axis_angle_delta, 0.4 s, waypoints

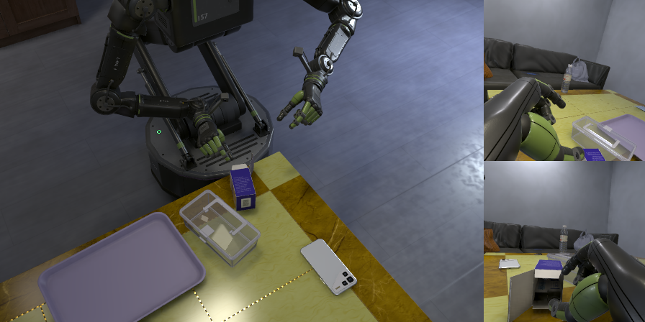R 387 -133 515, 85 17 -51, 51 -53 68, 24, tips 15 20 124, 15 74 125, 7 43 74, -10 40 66, -21 39 59. L 481 5 679, 10 -88 -46, -89 13 -43, 42, tips 15 -8 124, 16 -85 125, 6 -44 75, -10 -40 66, -22 -39 59. Camera 1262 -627 1657, -56 34 -76, 53 85 0

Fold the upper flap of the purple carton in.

right position: 0.3 -0.2 0.7; rotation: -0.66 -0.14 0.74 17.6; gripper: 2.3; thumb: 0.0 0.0 0.0; index: 0.0 0.0 0.0; middle: 0.0 0.0 0.0; ring: 0.0 0.0 0.0; little: 0.0 0.0 0.0
left position: -0.4 -2.9 -3.2; rotation: 0.61 -0.35 -0.71 17.8; thumb: 0.0 0.0 0.0; index: 0.0 0.0 0.0; middle: 0.0 0.0 0.0; ring: 0.0 -0.1 0.1; little: 0.0 0.0 0.0
